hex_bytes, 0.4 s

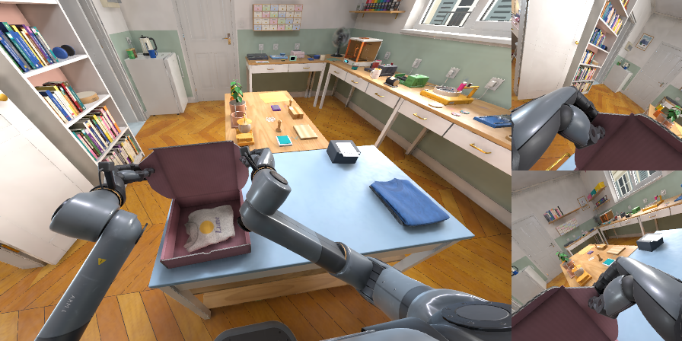R -31 343 430, -65 44 62, 69 2 72, 0, tips 17 36 123, 24 50 125, 6 52 124, -13 54 121. L -329 350 378, 38 45 81, 91 -3 -42, 0, tips 17 -36 123, 24 -50 124, 6 -52 124, -13 -55 121. Base. Head -9 43. Camera 579, 0 68 73, 100 0 0

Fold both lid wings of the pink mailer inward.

82C7AD8616D980988AFFF80080080080080080080080080080080080083C85E87190F815778FE680081280880080080080080F7FC8008008007FF800803800800
